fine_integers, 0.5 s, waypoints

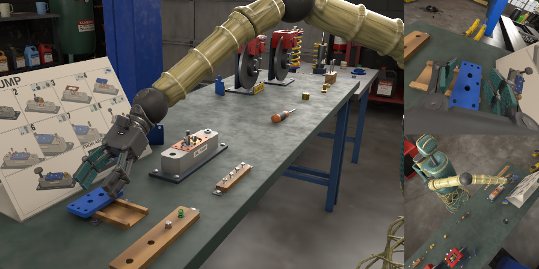R 814 487 58, 12 84 -53, 99 -14 0, 68. Camera 327 1093 453, 35 -87 -36, -93 -38 0
81435,48710,5783,-17352,-15090,-9711,6845

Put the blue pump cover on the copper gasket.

81614,49502,4412,-17362,-15065,-9734,6846
